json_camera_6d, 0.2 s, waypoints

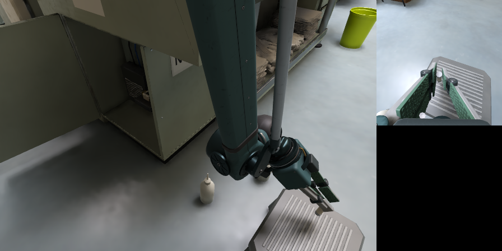R 393 218 641, 68 67 29, -35 65 -67, 16. Camera 958, -4 -73 -68
{"arm": {"position": [0.393, 0.218, 0.641], "rotation": [0.643, -0.356, -0.679, -0.351, 0.651, -0.673], "gripper": 0.016}}

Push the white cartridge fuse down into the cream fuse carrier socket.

{"arm": {"position": [0.361, 0.188, 0.624], "rotation": [0.703, -0.326, -0.632, -0.312, 0.657, -0.686], "gripper": 0.000}}
